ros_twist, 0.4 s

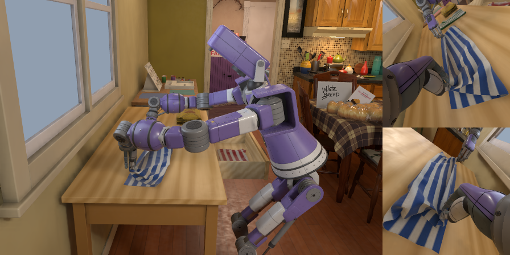R 588 -298 834, 0 1 -100, 20 98 1, 0, tips 16 42 123, 20 56 125, 4 56 124, -13 52 122. L 624 100 865, 0 0 -100, -9 100 0, 0, tips 16 -44 122, 21 -59 125, 4 -58 124, -13 -55 122. Base. Camera 387 1363 1450, -1 -95 -30, -100 0 2

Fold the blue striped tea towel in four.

right_twist: {linear: {x: 0.010, y: 0.000, z: -0.014}, angular: {x: 0.00, y: 0.00, z: 0.02}}
right_gripper: {position: 0.000}
right_thumb: {thumb_x: 0.000, thumb_y: 0.000, thumb_z: 0.000}
right_index: {index_x: 0.000, index_y: 0.000, index_z: 0.000}
right_middle: {middle_x: 0.000, middle_y: 0.000, middle_z: 0.000}
right_ring: {ring_x: 0.000, ring_y: 0.000, ring_z: 0.000}
left_twist: {linear: {x: 0.032, y: -0.002, z: -0.067}, angular: {x: -0.01, y: -0.02, z: -0.07}}
left_gripper: {position: 0.000}
left_thumb: {thumb_x: 0.000, thumb_y: 0.000, thumb_z: 0.000}
left_index: {index_x: 0.000, index_y: 0.000, index_z: 0.000}
left_middle: {middle_x: 0.000, middle_y: 0.000, middle_z: 0.000}
left_ring: {ring_x: 0.000, ring_y: 0.000, ring_z: 0.000}
cmd_vel: {linear: {x: 0.000, y: 0.000}, angular: {z: 0.000}}
